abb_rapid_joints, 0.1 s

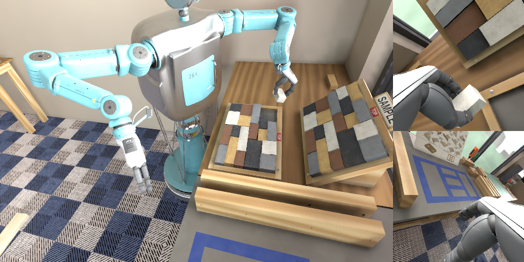R joints 58 112 -60 133 59 -53 66, 380 -475 164, 0 -1 -100, 91 -42 0, 96, tips 15 -12 123, 21 106 124, 4 106 125. L joints 92 60 -95 127 65 -96 114, 408 275 85, -28 -16 -95, -63 -72 31, 31, tips 16 -23 124, 21 -69 125, 4 -69 126. Torso joints 260. Base. Camera 840 -612 715, -58 46 -67, 69 72 -10
T_ROB_R: MoveAbsJ [57.8,111.5,-59.7,133.1,58.9,-53.5,66.3], vmax, fine, tool0;
T_ROB_R: g_MoveTo 96.0;
T_ROB_R: Set_thumb [15.0,-12.0,123.1];
T_ROB_R: Set_index [21.2,105.6,124.3];
T_ROB_R: Set_middle [4.0,106.3,125.3];
T_ROB_L: MoveAbsJ [92.0,59.5,-94.8,126.5,65.2,-96.4,113.7], vmax, fine, tool0;
T_ROB_L: g_MoveTo 30.5;
T_ROB_L: Set_thumb [15.6,-23.3,124.2];
T_ROB_L: Set_index [21.3,-68.7,125.1];
T_ROB_L: Set_middle [4.5,-69.0,125.5];
Set_torso [260.3];
Set_base [0.0,0.0,0.0];

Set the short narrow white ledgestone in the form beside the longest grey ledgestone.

T_ROB_R: MoveAbsJ [57.9,111.6,-59.7,133.1,58.9,-53.4,66.3], vmax, fine, tool0;
T_ROB_L: MoveAbsJ [91.6,56.2,-94.2,128.2,65.9,-93.2,111.0], vmax, fine, tool0;
T_ROB_L: g_MoveTo 15.9;
T_ROB_L: Set_thumb [17.4,-51.5,115.2];
T_ROB_L: Set_index [20.4,-50.2,119.4];
T_ROB_L: Set_middle [4.7,-58.6,122.1];
Set_base [-0.2,-0.1,0.0];
